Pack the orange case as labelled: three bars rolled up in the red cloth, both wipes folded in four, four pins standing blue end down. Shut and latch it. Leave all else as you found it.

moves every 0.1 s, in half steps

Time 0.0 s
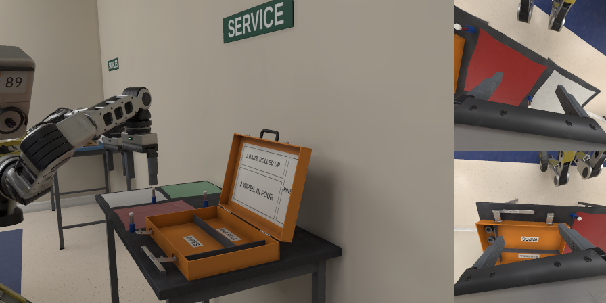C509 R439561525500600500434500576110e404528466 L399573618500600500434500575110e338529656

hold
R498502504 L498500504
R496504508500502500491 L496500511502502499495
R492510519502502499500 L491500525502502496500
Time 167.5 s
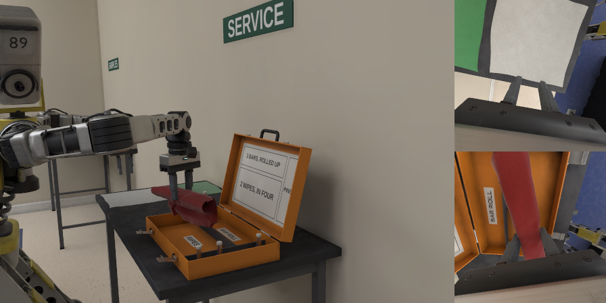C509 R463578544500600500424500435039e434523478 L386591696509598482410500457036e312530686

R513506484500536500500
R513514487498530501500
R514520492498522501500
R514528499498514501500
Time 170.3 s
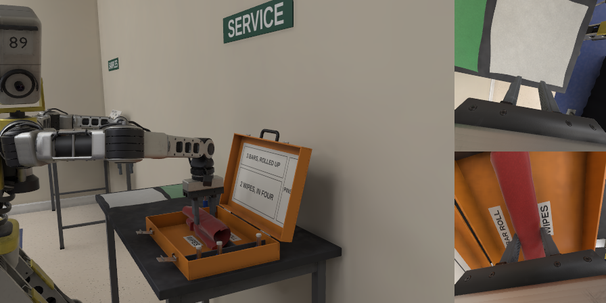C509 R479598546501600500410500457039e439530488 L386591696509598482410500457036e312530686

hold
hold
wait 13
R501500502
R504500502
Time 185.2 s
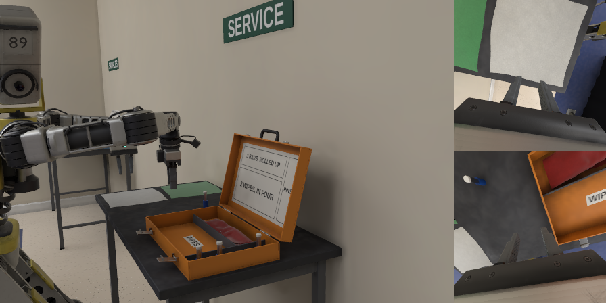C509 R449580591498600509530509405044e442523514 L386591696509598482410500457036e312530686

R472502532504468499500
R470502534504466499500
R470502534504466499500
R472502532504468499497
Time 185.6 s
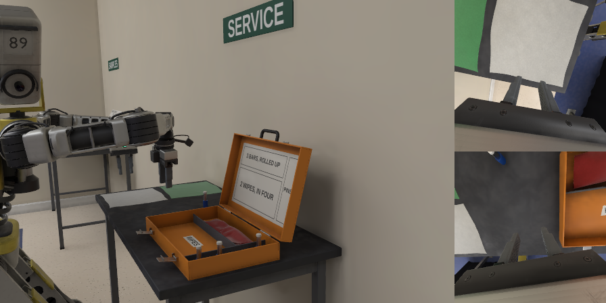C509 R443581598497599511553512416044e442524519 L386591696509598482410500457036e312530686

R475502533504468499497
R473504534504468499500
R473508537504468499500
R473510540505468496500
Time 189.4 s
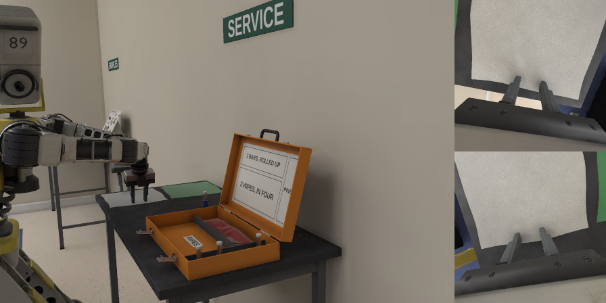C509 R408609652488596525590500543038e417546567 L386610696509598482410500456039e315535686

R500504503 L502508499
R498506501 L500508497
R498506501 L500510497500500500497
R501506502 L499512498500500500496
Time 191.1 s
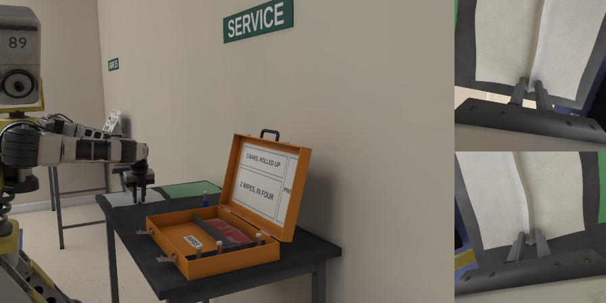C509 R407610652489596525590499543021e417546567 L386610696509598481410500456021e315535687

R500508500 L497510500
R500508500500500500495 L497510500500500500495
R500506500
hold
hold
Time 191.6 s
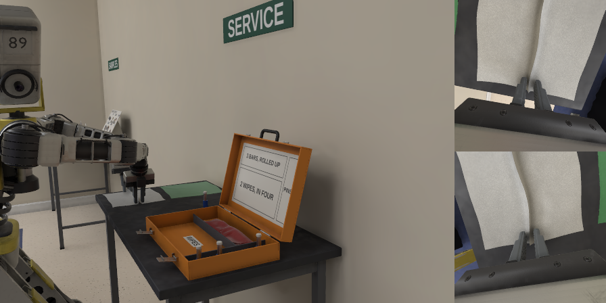C509 R407610652489596525590499543016e417546567 L386610696510598482410501456016e315535686

R503506500498500501494 L498510501498500501494
hold
hold
R500508500
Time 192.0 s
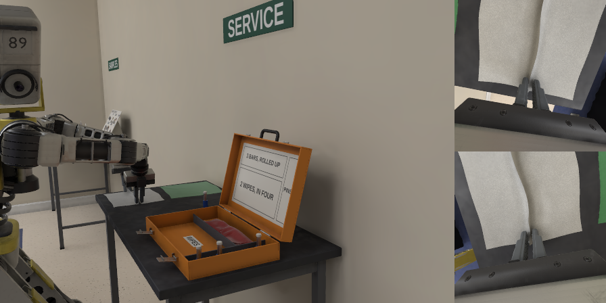C509 R407610652488596525590500543010e416546567 L386610696510598481410500456010e315535687

R500508500500500500497 L499512498501500502497
hold
L497510500
hold
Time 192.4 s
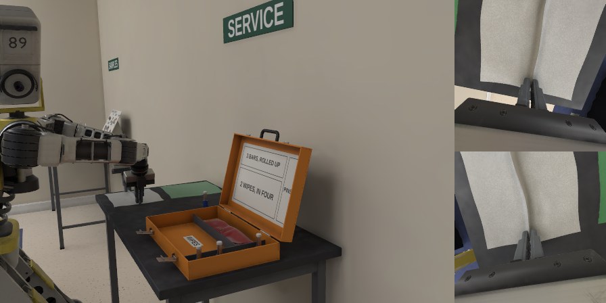C509 R407610652488596525590500543005e417546567 L386610696509598482410501456005e315535687

R502506499499500498495 L497510500498500501495
hold
L497512500
R503508500
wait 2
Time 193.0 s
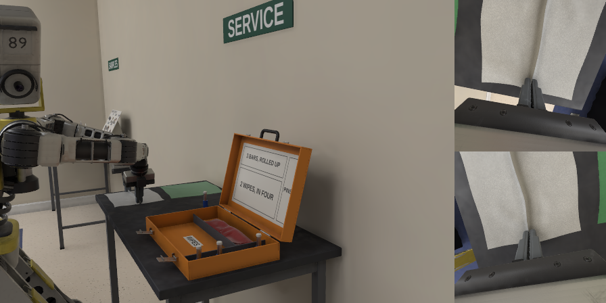C509 R407610652489596525590499543002e417546567 L386610696510598482410501456002e315535686

R500504500 L497508500
R500500500 L497504500
R502492499 L497496500
R502484499 L498486501
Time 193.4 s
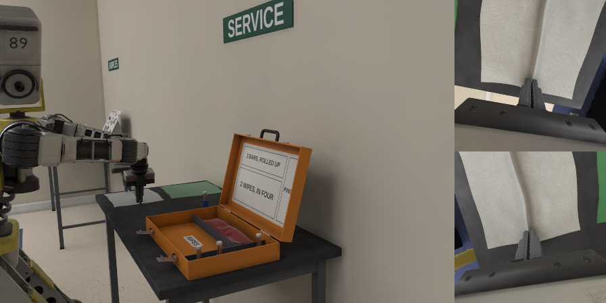C509 R408609652489596525590499543002e417546567 L386609696509598481410500456002e315535686

R503472500500500503500 L501474502
R503466500 L503466500
R503460500 L502458499
R500456500 L500454500498502501500
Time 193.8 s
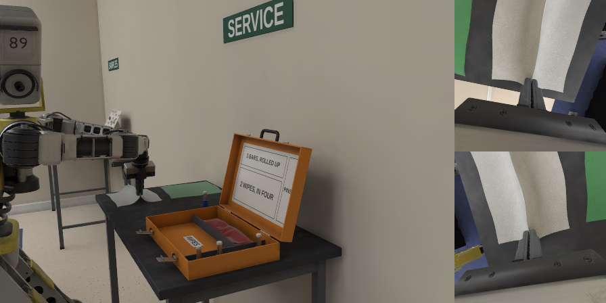C509 R408601652488596525590500543002e418542567 L386601696509598481410500456002e314534686

R502454499 L503452500
R504452499 L504452499
R510452497499498498500 L511452494
R517456492 L518454491502500499500
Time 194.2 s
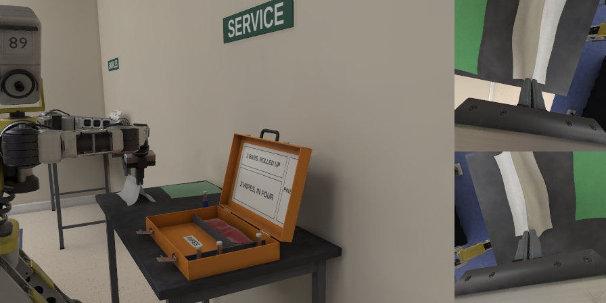C509 R410591652488596524590500544002e419537566 L388591695509598481410500457002e314532686

R529458485500500497500 L530460486502500496500
R538462480503500498500 L538464480502500496500
R546468471502500496500 L546468471502500496500
R554476462502500496500 L551476465502500496500
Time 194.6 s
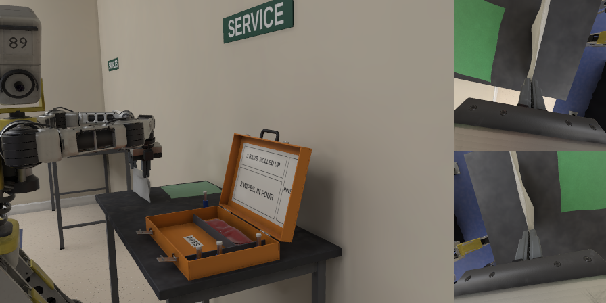C509 R418583647491596526590497544002e424532561 L397583690511598482410503457002e319529687

R555484457503500495500 L553484458502500493500e534482498
R552492453502500496500 L554490455502500493500e536484497
R552496449501500494500 L550496450502500496500
R550500447 L550502447502500496500
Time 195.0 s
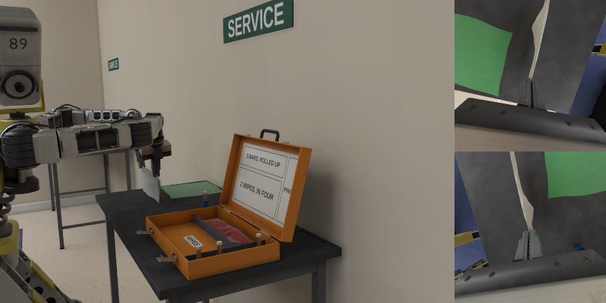C509 R430581636494596528590493544002e432531550 L408582680515598484410507457002e327527686

R552502446500500497500 L551502445502500496500
R551502445500500497500 L549502446502500496500
R549502446502500496500 L551502445502500496500
R549502446502500496500 L551502445502500496500
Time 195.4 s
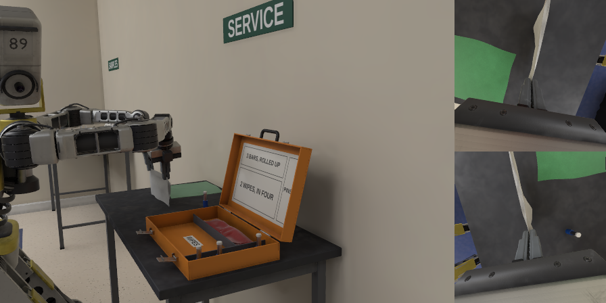C509 R441581625497596529589490544002e438531538 L419582668517597485410510457002e336526684

R547502447500500497500 L549502446502500496500
R546502451500500497500 L544502450502500496500
R539502459500500497500 L538500457502500496500
R530502466500500497500 L531500468
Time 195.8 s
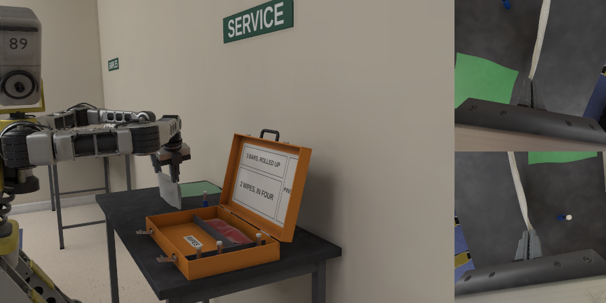C509 R450582615499596529589488544002e441532528 L428582658520597487411512457002e346525681

R518500478500500497500 L519500479500500497500
R511500489 L511500489
R506500495
L502500499
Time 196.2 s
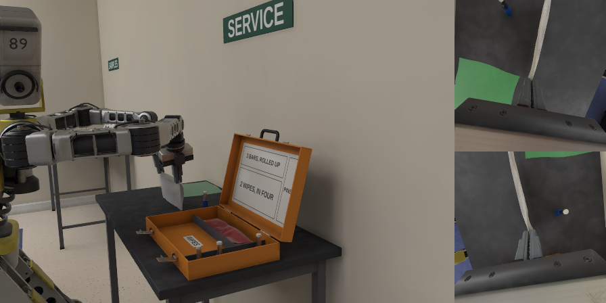C509 R452582612500596530589487543002e442532525 L430582656521597487411513457002e349525680

hold
hold
hold
hold
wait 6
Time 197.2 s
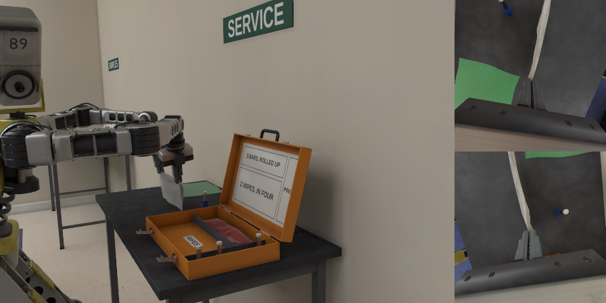C509 R452582612500596530589487543002e442532525 L430582656521597487411513457002e349525680

R497502500502500499500 L497502500
R493504498 L495504497502500499500
R489508493503500498500 L488508494502500496500
R483512491 L483512491502500496500
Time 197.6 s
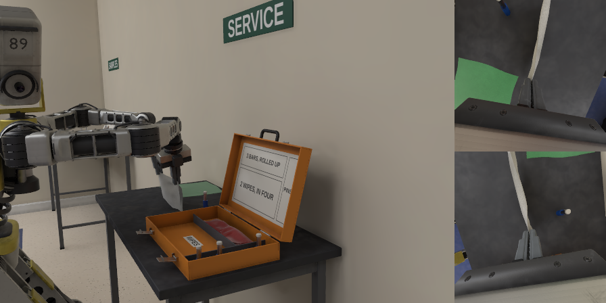C509 R450583611501595531589485543002e442532523 L429583655522597488411515457002e348526681

R474516487502500496500 L476516489502500496500
R472520487503500495500 L470520485502500493500e470498511
R468522485505500493500 L468522485502500493500
R466524483505500493500 L468522485502500493500
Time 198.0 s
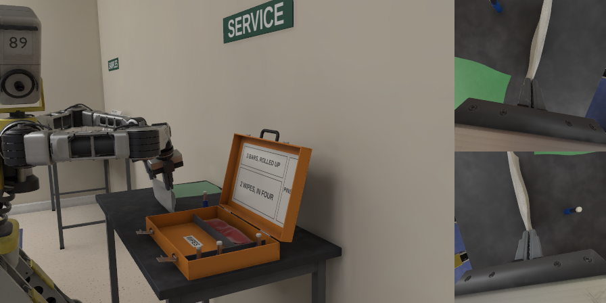C509 R444587608505594534588480543002e443533518 L422588652527596489412520458002e342526683

R468526485502500493500 L468524485503500495500
R469526486502500493500 L469524486504500492500
R470524485502500493500 L472526487504500492500
R470524485505500493500 L472524487502500493500
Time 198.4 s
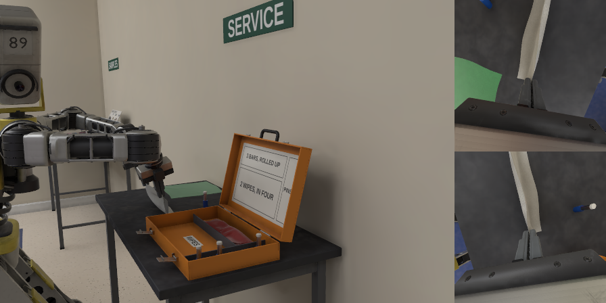C509 R437593605510593536587474542002e443536515 L416593649532594492413526458002e335528685

R470526485505500493500 L472524487503500495500
R470526485502500493500 L470524485503500495500
R472524487502500493500 L470526485502500493500
R473524488502500493500e501506494 L472524487504500492500
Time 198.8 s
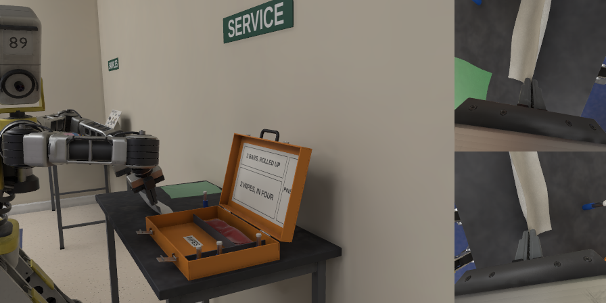C509 R431598602515591538586469541002e443538512 L409598646537593494414531459002e330531686

R473524488502500493500 L473524488503500495500
R472522487502500493500 L474524487503500495500
R472522487503500495500 L474522487502500493500
R474522487503500495500 L473522488502500493500
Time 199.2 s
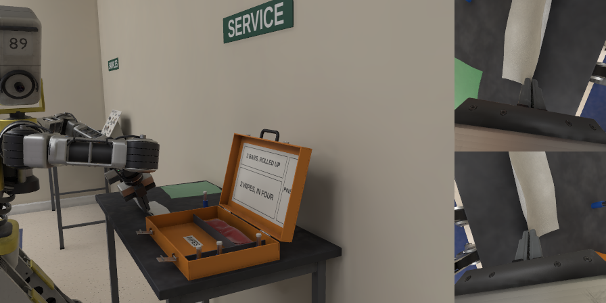C509 R425603599519590540584464541002e443541512 L404603643541591496416536460002e326534686

R476522489503500495500 L476520489502500496500
R476520489502500496500 L476518489502500496500e492502499
R476516489502500496500 L476514489502500496500e489502499
R479512489502500496500 L479512489502500496500
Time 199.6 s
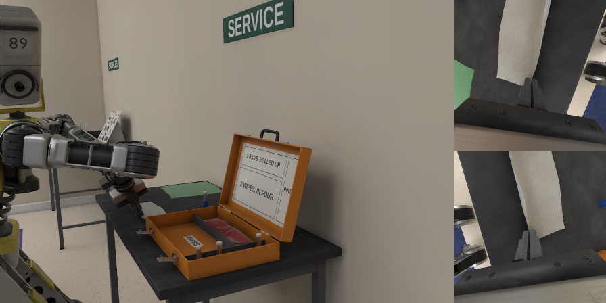C509 R420607597522588542583461540002e442544512 L398607640544590498417539460002e323535687

R483508491 L481510492
R485506494500500497500 L485506494502500499500
R489504496 L491502495
R493502498 L496502498
